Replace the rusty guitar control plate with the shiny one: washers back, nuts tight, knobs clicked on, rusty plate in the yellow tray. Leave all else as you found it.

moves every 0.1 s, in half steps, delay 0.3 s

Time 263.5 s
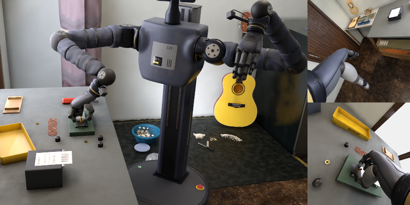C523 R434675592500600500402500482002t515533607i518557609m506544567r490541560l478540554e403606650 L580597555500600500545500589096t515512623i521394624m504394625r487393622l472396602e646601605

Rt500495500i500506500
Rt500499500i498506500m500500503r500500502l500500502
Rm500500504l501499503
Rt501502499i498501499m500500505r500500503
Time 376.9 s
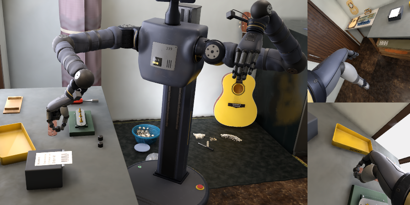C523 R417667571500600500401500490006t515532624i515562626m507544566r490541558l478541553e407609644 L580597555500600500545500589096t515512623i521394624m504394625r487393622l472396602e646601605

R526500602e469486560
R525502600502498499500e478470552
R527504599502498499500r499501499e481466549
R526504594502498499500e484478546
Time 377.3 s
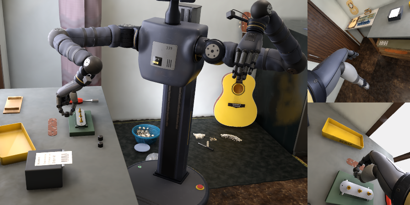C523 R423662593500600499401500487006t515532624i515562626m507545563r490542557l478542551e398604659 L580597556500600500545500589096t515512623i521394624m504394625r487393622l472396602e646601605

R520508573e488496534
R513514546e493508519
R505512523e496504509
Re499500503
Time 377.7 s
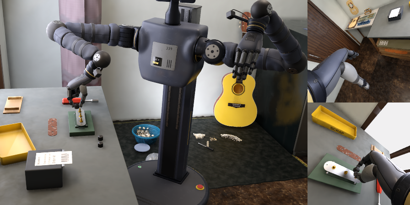C523 R428663613500600499401500485006t515532624i515562626m507545562r490542556l478542551e394599669 L580597556500600500545500589096t515512623i521394624m504394625r487393622l472396602e646601605

R501500502
hold
hold
hold
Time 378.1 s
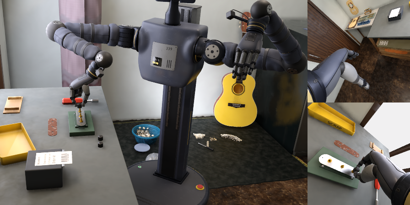C523 R429664616500600500401500485006t515532624i515562626m507545562r489542556l478542551e394600670 L580597555500600500545500589096t515512623i521394624m504394625r487393622l472396602e646601605

hold
R500504500
R501510502
R501512502
R500510500
R500510500
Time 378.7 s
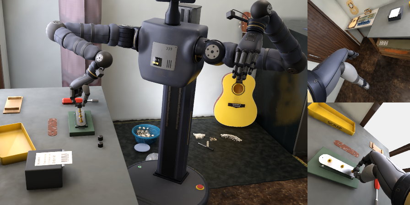C523 R429664616500600500401500485006t515532624i515562626m507545562r489542556l478542551e394600670 L580597556500600500545500589096t515512623i521394624m504394625r487393622l472396602e646601605

R500508500
R500504500
hold
hold
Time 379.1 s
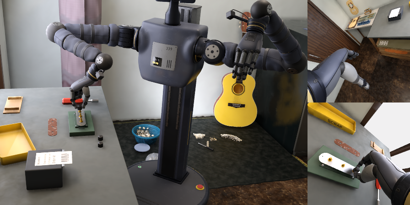C523 R429667616500600500401500485006t515532624i515562626m507545562r489542556l478542551e394602670 L580597556500600500545500589096t515512623i521394624m504394625r487393622l472396602e646601605

Rt501507498i501493498
Rt500499500i500499500
Rt500498500i500501500
Rt500497500i500503500
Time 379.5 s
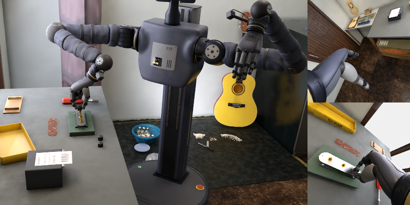C523 R429667616500600500401500485006t515532624i515562626m507545562r489542556l478542551e394602670 L580597556500600500545500589096t515512623i521394624m504394625r487393622l472396602e646601605

Rt500497500i500504500
hold
Rt500499500m500500502r500498502l500499501
Rm500498507r500498506l501498505
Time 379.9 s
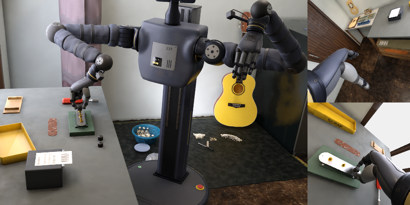C523 R429667616500600500401500485010t515529624i515564626m507545562r489542556l478542551e394602670 L580597556500600500545500589096t515512623i521394624m504394625r487393622l472396602e646601605

R500496500m500498508l501497505
R500492500m500500505l500499504
R500486500m500500502r500500502l500500503
R498478501m500500502r500500502e499482506
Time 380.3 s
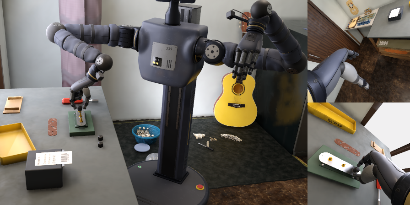C523 R429667616500600500401500485012t515528624i515567626m507543568r490540561l478540555e394602670 L580597556500600500545500589096t515512623i521394624m504394625r487393622l472396602e646601605

R498480501m500499503e503476501
R500490500m500500502r500500502l501500501
Rm499500502r500500502
hold
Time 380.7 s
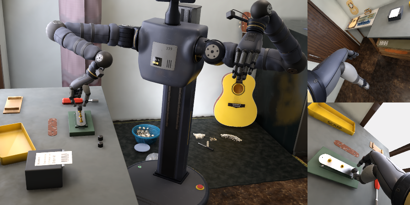C523 R429664616500600500401500485012t515528624i515567626m507543571r490540563l478540557e394600670 L580597556500600500545500589096t515512623i521394624m504394625r487393622l472396602e646601605

Rm500501502r500500502l500499501
R500500500t500505500i500493499
Rm500501501
R500502500
Rt500504500i501496500
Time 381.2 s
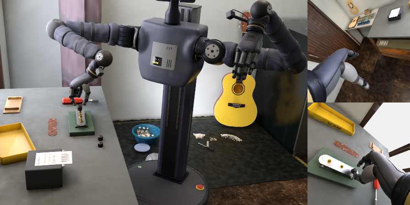C523 R429663616500600500401500485012t515528624i515567626m506543574r490540566l478539559e394598670 L580597556500600500545500589096t515512623i521394624m504394625r487393622l472396602e646601605

R500504500t500504500i501497500
R500504500t500504500i501496500
R500504500t500504500i500496500
R500506500t500504500
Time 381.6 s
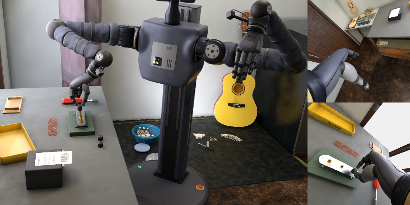C523 R429664616500600500401500485002t515534624i516559625m506543574r490540566l478539559e394598670 L580597556500600500545500589096t515512623i521394624m504394625r487393622l472396602e646601605

R500510500t500504500i500496500
R500514500t500505500i501496500
R498518501t500505500i501495500
R499522503t501506498i501494498
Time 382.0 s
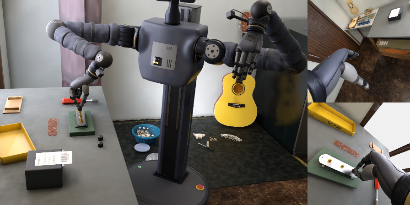C523 R429664616500600499401500486000t515538625i516555626m506543574r490540566l478539559e394599670 L580597556500600500545500589096t515512623i521394624m504394625r487393622l472396602e646601605

R499526503t502518493i503482493m500500497r500500497l501500498
R498528501t503528487i505472486
R498528501t504531486i506469485m500500497l501501497
Rm500500497r500500497
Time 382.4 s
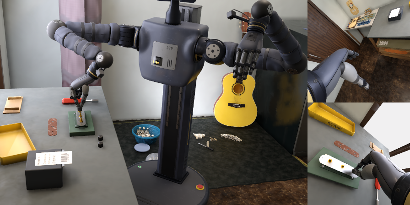C523 R429665616500600499401499486000t515539625i516554626m506543574r490540566l478539559e394599670 L581597556500600500545500589096t515512623i521394624m504394625r487393622l472396602e646601605

Rm500500497l501501498
Rm500500497r500500497l500500498
hold
R499522503t504527488i505474487l500500499
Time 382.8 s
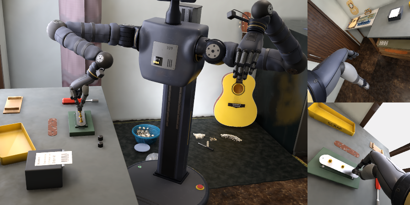C523 R429665615499600498401499486000t514540625i516553626m506544570r490540562l479540556e394599670 L581597556500600500545500589096t515512623i521394624m504394625r487393622l472396602e645601605

R499510503t502511495i502489495m500500502r500500502l501500502
R499502503t501493499i499508499m500500505l500500503
R499500503t501487500i499514499m500500506r500501504l500500503
R501502502t501486500i499516499m500500502r500501504l500500503
R500504500t501487500m500500502r500500502
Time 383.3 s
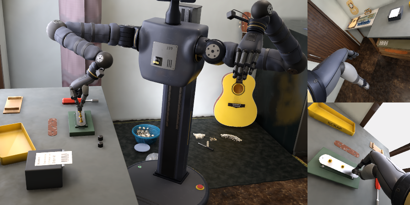C523 R429664616500600499401500486000t514539624i516553626m506544569r490540561l479540555e394599670 L580597556500600500545500589096t515512623i521394624m504394625r487393622l472396602e646601605

R500506500t500496500i499504500r500500502
R500510500i500499501l500499501
R500512500t500502501i500498501
R500514500
